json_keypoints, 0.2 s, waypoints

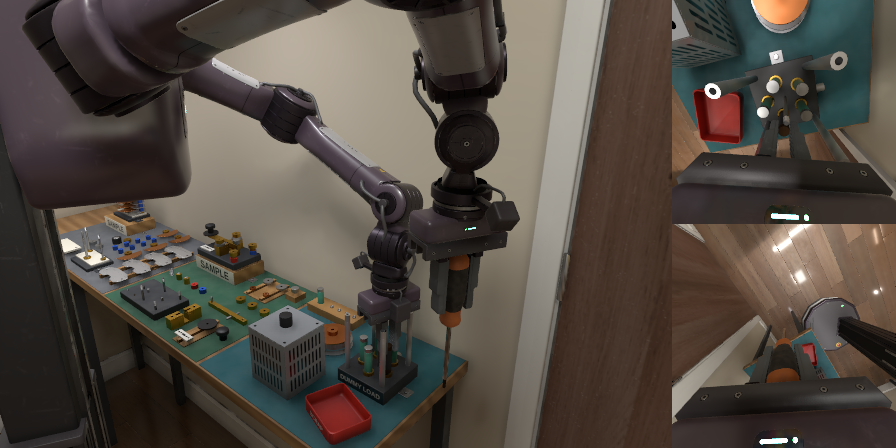R 431 -251 334, 0 0 -100, -100 -1 0, 29. L 462 -4 97, 0 0 -100, 98 19 0, 15. Base. Camera 116 -721 647, 30 88 -36, 94 -33 -1
{"right": {"points": [431.5, -251.1, 453.6, 455.8, -250.2, 333.6, 406.9, -250.8, 333.6]}, "left": {"points": [461.7, -4.3, 217.1, 479.2, -1.0, 97.1, 445.1, -7.5, 97.0]}, "base": [0.0, 0.0, 0.000]}

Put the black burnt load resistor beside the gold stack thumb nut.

{"right": {"points": [431.4, -250.3, 453.9, 441.4, -250.4, 333.9, 421.1, -250.7, 333.9]}, "left": {"points": [461.7, -4.5, 252.2, 472.1, -2.7, 132.3, 452.4, -6.4, 132.2]}, "base": [-0.4, 0.2, 0.000]}
